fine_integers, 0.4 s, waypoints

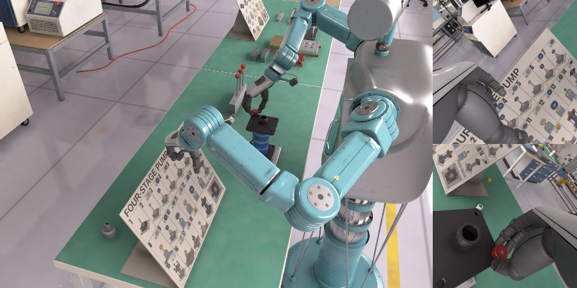R 419 -100 989, -1 0 -100, 85 53 -1, 16, tips 13 32 124, 24 64 125, 6 62 125. L 506 386 1108, -5 -13 -99, -94 34 0, 44, tips 15 -6 124, 15 -87 125, 6 -44 74. Base. Camera 191 1106 1783, 24 -75 -62, -95 -30 0
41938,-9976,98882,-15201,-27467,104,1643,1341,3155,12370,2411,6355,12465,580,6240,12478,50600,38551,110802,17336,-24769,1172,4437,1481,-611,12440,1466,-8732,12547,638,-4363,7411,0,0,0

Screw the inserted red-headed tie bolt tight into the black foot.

41989,-9744,98876,-25980,-17649,9,181,1774,4757,11865,2289,5728,12282,570,5521,12196,50607,38607,110766,17335,-24765,1176,4395,1478,-620,12441,1468,-8750,12547,639,-4341,7374,6,7,2
